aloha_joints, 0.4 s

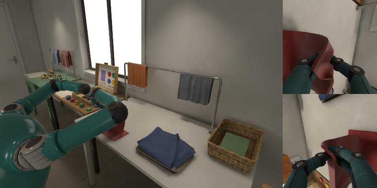R joints 135 64 -86 112 69 -78 -97, 606 -104 199, 67 0 -74, -74 0 -67, 0, tips 0 -4 141, 12 4 143, -12 6 144. L joints 125 56 -74 108 63 -87 -99, 615 74 185, 66 2 -75, 75 0 66, 0, tips 0 5 145, 12 -4 147, -12 -4 147. Torso joints 360. Base. Camera -14 -843 695, 70 61 -36, 66 -75 0
[2.178, 0.974, -1.298, 1.883, 1.107, -1.512, -1.724, 0.00, 0.000, 0.005, 0.145, 0.012, -0.004, 0.147, -0.012, -0.004, 0.147, 2.353, 1.112, -1.505, 1.962, 1.211, -1.355, -1.695, 0.00, 0.000, -0.004, 0.141, 0.012, 0.004, 0.143, -0.012, 0.006, 0.144, 0.360, 0.000, 0.000, 0.000]

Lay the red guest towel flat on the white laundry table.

[2.144, 0.941, -1.346, 1.779, 1.077, -1.428, -1.769, 0.00, 0.000, -0.027, 0.123, 0.012, 0.021, 0.132, -0.012, 0.023, 0.131, 2.290, 1.071, -1.528, 1.868, 1.168, -1.293, -1.735, 0.00, 0.000, 0.017, 0.127, 0.012, -0.013, 0.135, -0.012, -0.012, 0.134, 0.359, 0.000, 0.000, 0.000]
